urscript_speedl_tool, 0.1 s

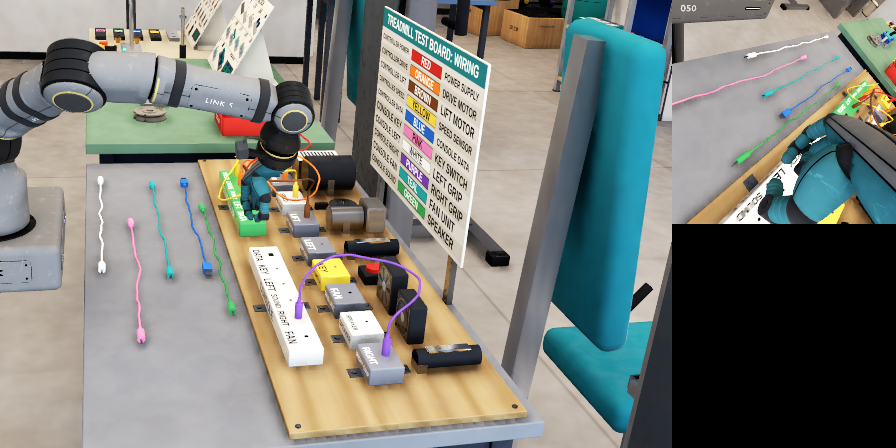R -93 553 1326, 4 97 -25, -44 24 86, 11, tips 15 23 91, 14 55 92, 6 37 62. Base. Camera 1542, 3 38 92, 100 -7 0

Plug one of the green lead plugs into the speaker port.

speedl(in_tool([-0.004, 0.118, 0.023, -0.07, 0.65, -1.04]), a=5)
rq_move(220)
set_thumb([0.000, 0.000, 0.000])
set_index([0.000, 0.000, 0.000])
set_middle([0.000, 0.000, 0.000])
set_base([0.000, 0.000, 0.00])
